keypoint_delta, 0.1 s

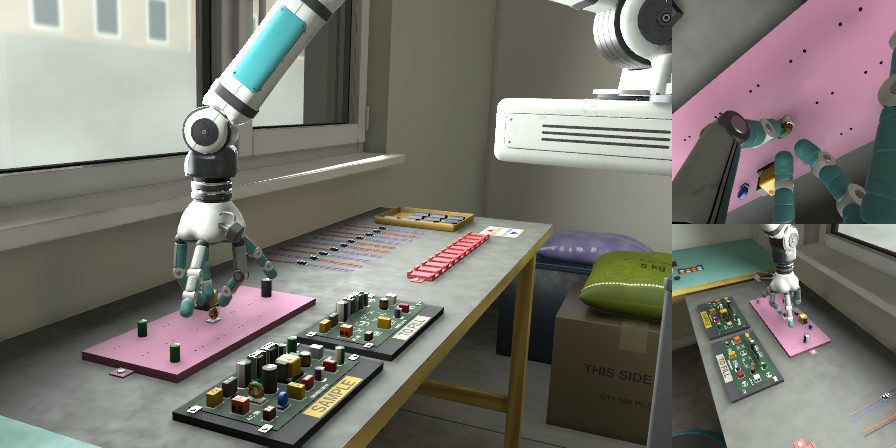R -180 307 1008, 0 100 0, -90 0 43, 20, tips 0 -18 147, 113 -37 129, 11 14 146, -11 15 147, -113 -36 129. Camera 348, 1 18 98, 100 -3 0

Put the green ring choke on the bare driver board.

R500506500496500502505500498t500500500i500500500m500499500r500500500l499500501
